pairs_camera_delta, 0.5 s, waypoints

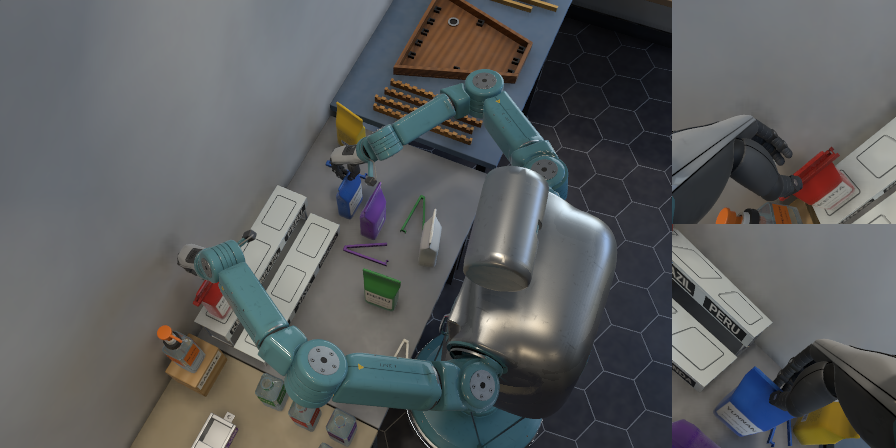R 28 -130 1713, 6 45 89, -90 -36 25, 3, tips 15 37 124, 22 54 125, 4 54 126. L -288 104 1418, 7 43 90, 90 37 -25, 28, tips 15 -25 125, 21 -69 126, 4 -68 126. Base. Camera 1641, -6 -45 -89

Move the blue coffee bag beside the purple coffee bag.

R: position x=+0 y=-1 z=-2 rotation rx=+0.0 ry=+0.1 rz=+0.0 grip=+14 thumb thumb_x=+0 thumb_y=-9 thumb_z=+0 index index_x=+0 index_y=+10 index_z=+0 middle middle_x=+0 middle_y=+11 middle_z=+0 | L: position x=+52 y=+20 z=-14 grip=+1 thumb thumb_x=+0 thumb_y=+1 thumb_z=+0 index index_x=+0 index_y=+0 index_z=+0 middle middle_x=+0 middle_y=+0 middle_z=+0 | base forward=+0 left=+0 turn_left=+0.0
